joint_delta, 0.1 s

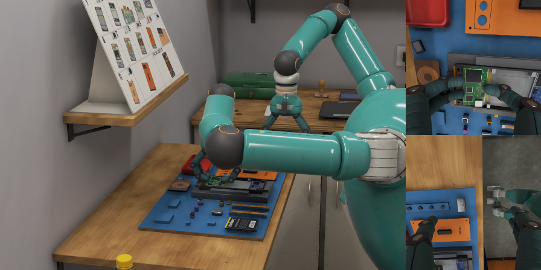R joints -9 144 59 130 -50 69 71, 324 -146 986, 0 1 -100, -100 0 0, 126, tips 0 -75 146, 12 74 147, -12 74 147. L joints 113 49 -68 104 -88 95 -99, 486 51 935, 9 0 -100, -100 -1 -9, 30, tips 0 25 130, 12 -21 131, -12 -21 131. Torso joints 394. Base. Camera 89 1681 1602, 24 -92 -30, -97 -25 -2

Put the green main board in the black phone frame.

Rt500500500i500500500m500500500 L500500500500500500500507t500504500i500496500m500496500 B500500500
